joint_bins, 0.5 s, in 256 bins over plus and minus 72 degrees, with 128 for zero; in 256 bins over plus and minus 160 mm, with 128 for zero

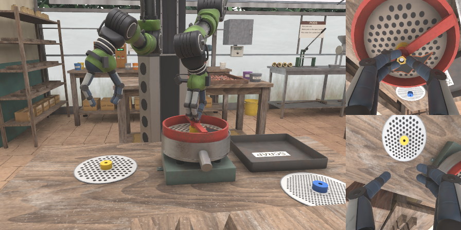R joints 46 -16 119 -29 -75 -133, 273 -491 1032, 0 0 -100, 4 100 0, 50, tips 0 -34 146, 12 33 147, -12 33 147. L joints -56 43 29 -9 -107 -14, 402 -226 969, 3 -7 -100, -34 94 -8, 7, tips 0 12 145, 12 -12 146, -12 -12 146. Torso joints 843. Base. Camera 1016 -774 1189, -78 57 -26, 59 81 0

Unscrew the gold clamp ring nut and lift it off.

128 128 128 128 128 128 101 128 128 128 128 128 128 128 128 128 136 113 156 182 140 229 0 128 128 128 128 128 128 128 128 128 128 128 128 128
